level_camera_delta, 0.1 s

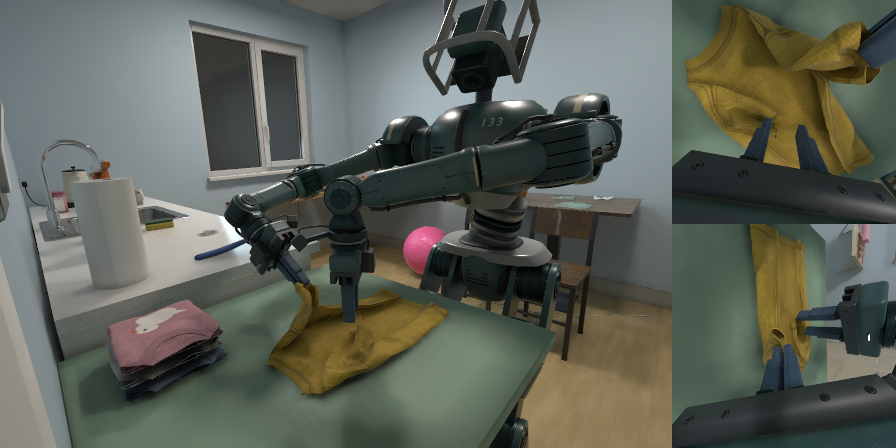R -82 256 606, 63 63 -46, 52 -77 -36, 3. L 13 285 540, 0 100 1, 19 -1 98, 34. Base. Camera 1182, -1 23 97, 100 5 0

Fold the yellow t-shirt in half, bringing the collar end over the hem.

R500500500500500500502 L499505501 B500500500
